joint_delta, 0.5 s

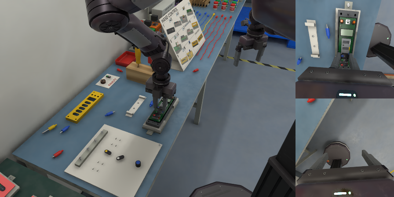R joints -9 1 -5 102 -6 -93 11, 403 -186 935, 0 0 -100, 0 -100 0, 110. L joints 46 53 -97 92 -47 -27 75, 339 261 844, 0 1 -100, -71 -71 -1, 28. Torso joints 944. Base. Camera -353 550 1493, 74 -25 -63, -33 -94 -1

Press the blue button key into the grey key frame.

L493489499479509511490473
